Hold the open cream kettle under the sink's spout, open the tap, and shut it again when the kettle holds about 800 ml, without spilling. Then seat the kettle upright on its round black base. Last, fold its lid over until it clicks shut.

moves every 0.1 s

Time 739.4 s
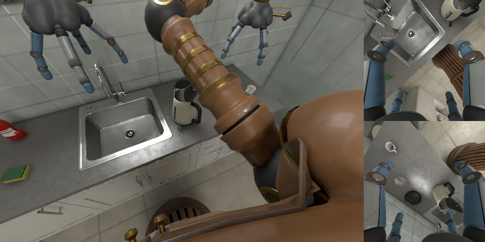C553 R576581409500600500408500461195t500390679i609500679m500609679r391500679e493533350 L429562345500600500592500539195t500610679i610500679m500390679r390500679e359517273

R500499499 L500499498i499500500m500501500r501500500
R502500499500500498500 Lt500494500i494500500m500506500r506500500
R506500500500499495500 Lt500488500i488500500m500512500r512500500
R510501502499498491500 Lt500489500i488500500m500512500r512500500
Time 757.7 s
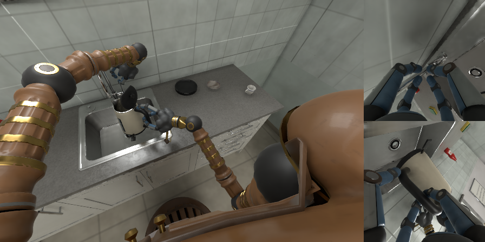C553 R452652364410527535475404510145t500410677i507499677m500575678r493499677e568677263 L404637436434571526575558532023t500521679i522500679m500478679r478500679e413562323

R484511519501483503500i466501472r534501472 L499500498
R486511524501484503500 L495503500
R487509525501486503500 L491506502
R486508526501487503500e439489533 L490509502501500500500
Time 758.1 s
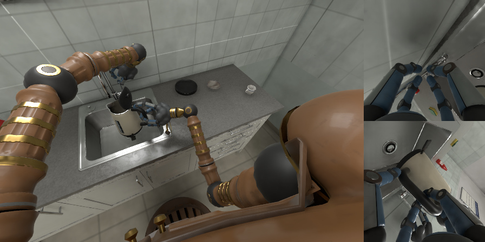C554 R445658373404526509474404503145t500410677i507500677m500575678r493500677e541677273 L402639437434571526575558532023t500521679i522500679m500478679r478500679e414563322

R484506528500488503500 L491510502
R482503529500489502500 L492511501
R479501528500490502500 L496512500
R480500527500492502500 L498513499
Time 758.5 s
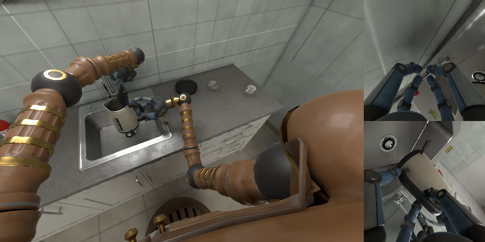C554 R437662386404526492474403498145t500410677i507500677m500575678r493500677e519669291 L399645439435571527575558532024t500522679i522500679m500478679r478500679e415567322

R485498521501494502500 L499513498
R490497513501496502500i467500473r533500473 L500510497
R495497504 L501505496
R499497499
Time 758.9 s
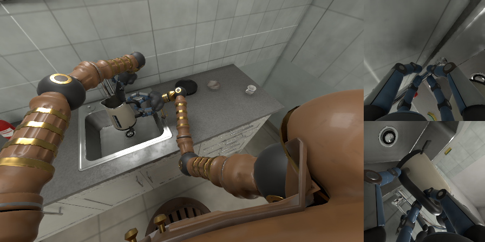C554 R432662392405526485474403496145t500410677i507500677m500575678r493500677e512663301 L399650438434571527575558532024t500522679i522500679m500478679r478500679e416570322

hold
L500498498
R500497499 Li496500500m500503500r504500500
Li495500500m500505500r505500500
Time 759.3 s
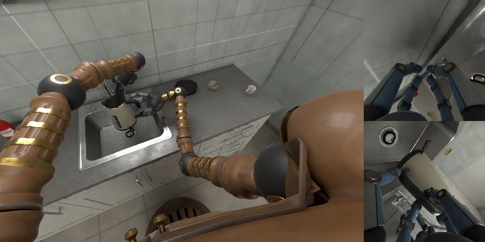C554 R432662393405526486474404495145t500410677i507499677m500575678r493499677e512663301 L399650438434570527575558532024t500522679i522500679m500478679r478500679e416570323

Li494500500m500505500r506500500
Li494500500m500506500r506500500
Li494500500m500506500r506500500
Li494500500m500506500r506500500
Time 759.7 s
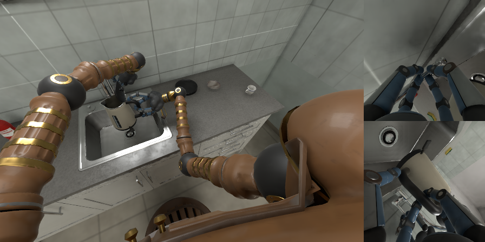C554 R432662393405526486474404496145t500410677i507499677m500575678r493499677e513663301 L399650438434571527575558532018t500522679i516500680m500484679r484500680e416570322

Li498500499m500506499r501500499
Ri468500474m500453488r532500474 Lm500506500
Lm500506499
Lt500497499i492500497m500505497r509500497
